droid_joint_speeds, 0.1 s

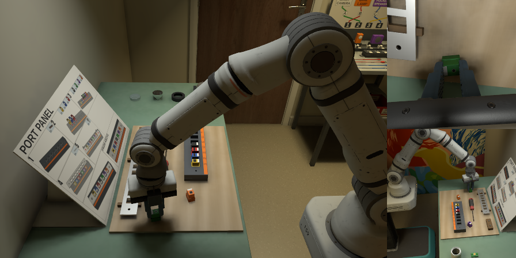R joints 8 32 103 0 45 71, 587 -71 40, -1 0 -100, -98 -19 1, 20. Torso joints 461. Base. Camera 529 409 674, -6 -80 -60, -100 5 3

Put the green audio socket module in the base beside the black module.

[0.00, -0.10, -0.02, 0.00, 0.12, 0.00, 1.00, 0.000, 0.000, 0.000, 0.00]
